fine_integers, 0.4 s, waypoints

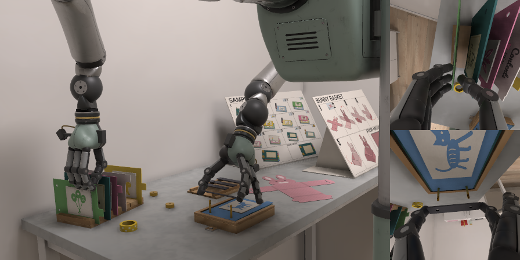R 312 30 82, -2 67 -74, -100 -1 3, 97, tips 0 -60 146, 23 93 137, 0 55 148, -23 70 147. L 579 216 111, 0 6 -100, 16 -98 -6, 9, tips 0 14 145, 23 -13 147, 0 -13 147, -23 -13 147. Base. Camera -289 830 376, 64 -76 -14, -77 -64 -4
31209,3006,8185,-17945,18008,7237,9747,0,-6014,14614,2303,9272,13718,0,5503,14831,-2303,6972,14654,57930,21643,11139,-30721,-2518,-8,913,0,1416,14485,2303,-1272,14669,0,-1267,14662,-2303,-1262,14664,0,0,0

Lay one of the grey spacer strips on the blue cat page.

31086,3201,7864,-18561,18876,6389,8280,0,-5361,14688,2303,9187,13741,0,4497,14879,-2303,6965,14661,57918,21614,11170,-30725,-2522,-9,925,0,1471,14488,2303,-1205,14675,0,-1200,14668,-2303,-1193,14669,8,-1,2
